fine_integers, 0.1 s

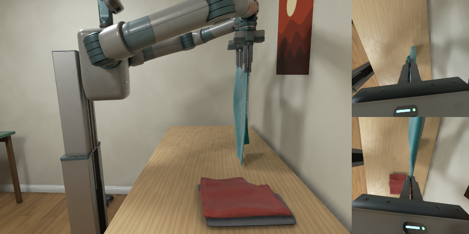R 682 -111 1287, 0 0 -100, 98 -22 0, 5. L 737 134 1286, 0 0 -100, 98 -22 0, 5. Base. Camera 264 -1111 1276, 8 98 -18, 99 -9 -4
68201,-11086,128660,24509,19641,-70,458,73720,13411,128595,-24541,-19596,41,459,0,0,0

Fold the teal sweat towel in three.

67104,-10884,126160,24536,19624,-87,422,72576,13694,126095,-24568,-19562,61,37,1,-9,3
